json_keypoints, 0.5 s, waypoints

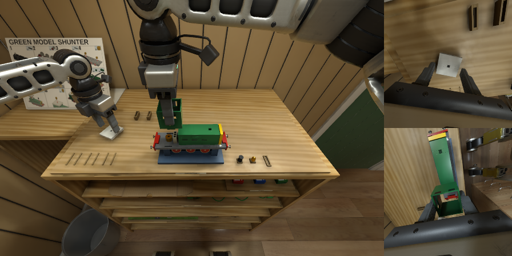R 391 52 179, 0 -1 -100, -100 -2 0, 52. L 478 293 48, 0 0 -100, -40 -91 0, 61. Base. Head 0 45. Camera 121 1 394, 71 0 -71, 0 -100 0
{"right": {"points": [391.0, 53.2, 299.4, 427.2, 53.1, 179.5, 355.5, 51.4, 179.3]}, "left": {"points": [478.1, 292.7, 167.8, 461.3, 255.7, 47.8, 494.0, 329.8, 47.7]}, "base": [0.0, 0.0, 0.000], "head": [0.001, 0.785]}

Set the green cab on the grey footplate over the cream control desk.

{"right": {"points": [388.2, 67.2, 285.5, 422.5, 67.8, 165.6, 354.7, 66.3, 165.4]}, "left": {"points": [478.0, 292.5, 168.7, 461.3, 255.5, 48.8, 494.6, 329.4, 48.7]}, "base": [0.0, 0.0, -0.001]}
